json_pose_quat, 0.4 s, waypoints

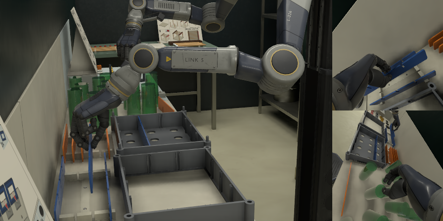R 463 -345 193, 0 0 -100, 42 91 0, 14, tips 15 32 125, 24 61 125, 6 61 125, -10 40 66, -21 39 60. L 630 280 126, 9 0 -100, -100 1 -9, 0, tips 16 -41 123, 23 -55 125, 7 -55 124, -10 -42 56, -22 -42 51. Base. Camera 609 1262 475, -15 -95 -27, -99 17 -3
{"right": {"position": [0.463, -0.345, 0.193], "rotation": [0.001, -0.217, -0.976, -0.001], "gripper": 0.014, "thumb": [0.015, 0.032, 0.125], "index": [0.024, 0.061, 0.125], "middle": [0.006, 0.061, 0.125], "ring": [-0.010, 0.040, 0.066], "little": [-0.021, 0.039, 0.060]}, "left": {"position": [0.630, 0.280, 0.126], "rotation": [0.033, -0.704, 0.708, -0.031], "gripper": 0.000, "thumb": [0.016, -0.041, 0.123], "index": [0.023, -0.055, 0.125], "middle": [0.007, -0.055, 0.124], "ring": [-0.010, -0.042, 0.056], "little": [-0.022, -0.042, 0.051]}, "base": [0.000, 0.000, 0.000]}

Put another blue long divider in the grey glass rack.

{"right": {"position": [0.463, -0.345, 0.192], "middle": [0.006, 0.062, 0.125], "ring": [-0.010, 0.040, 0.065]}, "left": {"position": [0.544, 0.166, 0.142], "rotation": [0.041, -0.705, 0.707, -0.029], "thumb": [0.017, -0.052, 0.119], "index": [0.022, -0.048, 0.122], "middle": [0.006, -0.050, 0.122], "little": [-0.021, -0.041, 0.051]}}
